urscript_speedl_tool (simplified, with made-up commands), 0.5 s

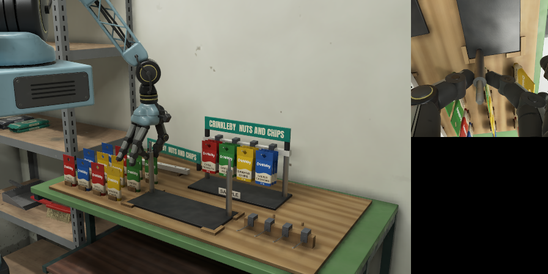R -189 446 1423, -1 100 0, -73 0 -68, 13, tips 0 -19 175, 30 95 176, 0 17 178, -30 105 172. Camera 614, 0 26 96, 100 0 0

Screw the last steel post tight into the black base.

speedl(in_tool([0.000, -0.001, 0.000, 0.00, 0.00, -1.45]), a=5)
rq_move(223)
set_thumb([0.000, -0.016, 0.003])
set_index([0.000, 0.000, 0.000])
set_middle([0.000, 0.022, 0.004])
set_ring([0.000, 0.000, 0.000])
